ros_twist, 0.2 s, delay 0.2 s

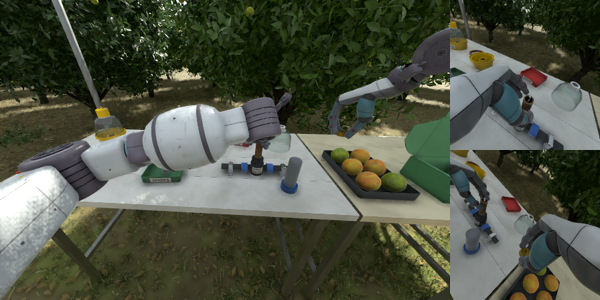R 737 -406 217, 1 -1 -100, 94 35 1, 18, tips 21 39 153, 34 77 155, 9 78 154. L 793 -141 147, 42 -51 -75, -77 -63 1, 46, tips 21 -25 153, 33 -91 155, 9 -92 154. Base. Head -1 30. Camera 271 -2 421, 86 -2 -51, -3 -100 0

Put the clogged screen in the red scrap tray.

right_twist: {linear: {x: 0.000, y: 0.000, z: 0.000}, angular: {x: 0.00, y: 0.00, z: 0.00}}
right_gripper: {position: 0.003}
right_thumb: {thumb_x: 0.000, thumb_y: 0.000, thumb_z: 0.000}
right_index: {index_x: 0.000, index_y: 0.000, index_z: 0.000}
right_middle: {middle_x: 0.000, middle_y: 0.000, middle_z: 0.000}
left_twist: {linear: {x: 0.000, y: -0.002, z: 0.000}, angular: {x: 0.00, y: 0.00, z: 0.00}}
left_gripper: {position: 0.038}
left_thumb: {thumb_x: 0.000, thumb_y: 0.000, thumb_z: 0.000}
left_index: {index_x: 0.000, index_y: 0.010, index_z: 0.002}
left_middle: {middle_x: -0.001, middle_y: 0.016, middle_z: 0.002}
cmd_vel: {linear: {x: 0.000, y: 0.000}, angular: {z: 0.00}}
head: {pan: 0.00, tilt: 0.00}
